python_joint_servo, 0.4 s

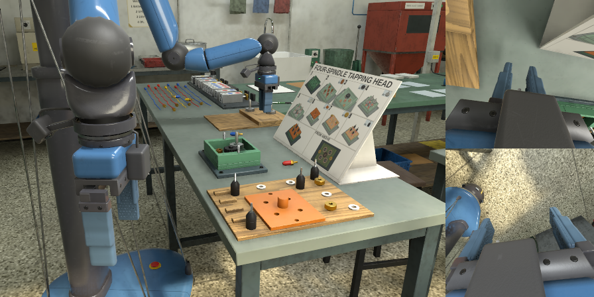R joints 70 27 79 0 -106 -70, 258 -698 156, 0 0 -100, 0 -100 0, 94. L joints 2 12 92 0 -104 19, 508 226 105, 0 -1 -100, 34 -94 1, 26. Torso joints 770. Base. Camera 412 -1112 415, -4 94 -33, 100 4 0
right.servo_j([1.218, 0.475, 1.374, 0.000, -1.848, -1.218])
right.gripper.move(0.094)
left.servo_j([0.028, 0.207, 1.612, 0.006, -1.818, 0.326])
left.gripper.move(0.026)
torso.move(0.770)
base.move(0.000, 0.000, 0.000)

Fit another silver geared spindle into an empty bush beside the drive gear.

right.servo_j([1.218, 0.474, 1.374, 0.000, -1.849, -1.218])
left.servo_j([0.245, 0.295, 1.507, 0.001, -1.798, 0.108])
